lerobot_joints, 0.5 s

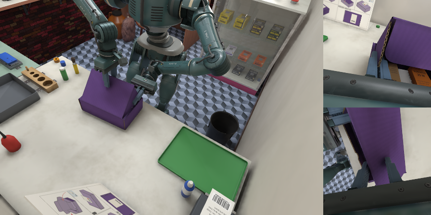R joints 113 1 -119 81 115 -66 -19, 477 39 957, 8 0 -100, 100 -2 8, 36. L joints 76 39 -124 124 -21 -91 118, 476 148 894, 97 1 -22, 1 -100 1, 3. Torso joints 379. Base. Camera 949 467 1495, -62 -25 -74, -45 89 8
{"right_j1.pos": 113.1, "right_j2.pos": 0.9, "right_j3.pos": -119.1, "right_j4.pos": 81.1, "right_j5.pos": 114.6, "right_j6.pos": -66.2, "right_j7.pos": -18.6, "right_grip.pos": 32, "left_j1.pos": 76.3, "left_j2.pos": 38.7, "left_j3.pos": -123.8, "left_j4.pos": 124.3, "left_j5.pos": -20.9, "left_j6.pos": -91.2, "left_j7.pos": 118.1, "left_grip.pos": 2, "t1.pos": 379.4, "forward.pos": 0.0, "left.pos": 0.0, "turn_left.pos": 0.0}

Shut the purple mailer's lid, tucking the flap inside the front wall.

{"right_j1.pos": 112.7, "right_j2.pos": 1.1, "right_j3.pos": -119.5, "right_j4.pos": 81.4, "right_j5.pos": 114.0, "right_j6.pos": -65.3, "right_j7.pos": -17.9, "right_grip.pos": 31, "left_j1.pos": 76.6, "left_j2.pos": 39.1, "left_j3.pos": -123.8, "left_j4.pos": 124.8, "left_j5.pos": -21.4, "left_j6.pos": -90.3, "left_j7.pos": 118.4, "left_grip.pos": 12, "t1.pos": 379.4, "forward.pos": -0.1, "left.pos": -0.1, "turn_left.pos": 0.0}
